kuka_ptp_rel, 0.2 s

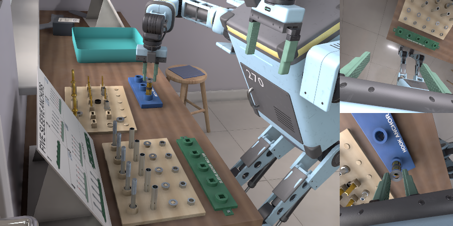R joints 127 78 -98 133 -90 88 -13, 374 -340 110, 0 0 -100, -92 39 0, 27. L joints 24 137 39 108 143 -95 41, 368 278 419, 0 0 -100, 0 -100 0, 110. Torso joints 352. Base. Camera 907 907 689, -40 -79 -47, -91 41 9

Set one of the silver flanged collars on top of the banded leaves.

R: PTP_REL {A1 -0.47, A2 -0.11, A3 -0.60, A4 -0.09, A5 -0.72, A6 -0.69, A7 0.04}
R: GRIP(0.6)
L: PTP_REL {A1 -0.11, A2 -0.02, A3 -0.06, A4 0.11, A5 -0.06, A6 0.14, A7 0.02}
SET_torso({t1 1.0})
